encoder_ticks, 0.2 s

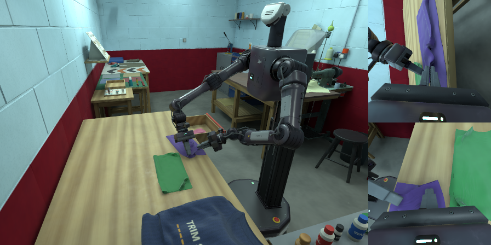R joints 63 -12 -67 14 -70 5 -8, 526 116 817, -19 57 -80, 93 36 3, 0. L joints 20 41 -89 104 53 -34 -53, 458 83 829, 88 -18 -44, -43 9 -90, 3. Torso joints 780. Base. Camera 680 1085 1463, -12 -90 -42, -99 13 0
2760,1911,1290,2204,1253,2102,1959,0,2279,2511,1036,3233,2652,1658,1448,3,780,0,0,2048

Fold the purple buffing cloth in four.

2761,1905,1285,2195,1258,2108,1957,4,2283,2549,1035,3252,2621,1674,1469,5,780,0,0,2048
